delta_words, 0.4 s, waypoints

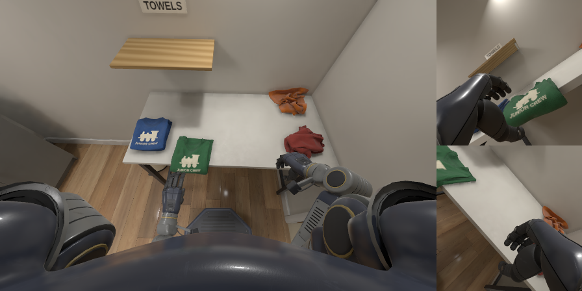R 253 544 197, 0 100 0, -25 0 97, 30, tips 15 24 124, 21 70 126, 4 69 125, -13 70 121, -28 72 109. L -159 647 182, 5 61 79, -4 79 -61, 70, tips 15 -4 125, 21 -89 125, 4 -90 126, -13 -90 122, -27 -91 108. Base. Head 0 60. Camera 696, 0 87 50, 100 0 0

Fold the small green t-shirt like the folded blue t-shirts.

R right 0 open 1t500500500i500500500m500500500r500500500l500500500 L right 11 down 30 away 14 tipaway 8 tipright 1t499501500i500499500m500499499r500500500l500500500 B500500500 E500499
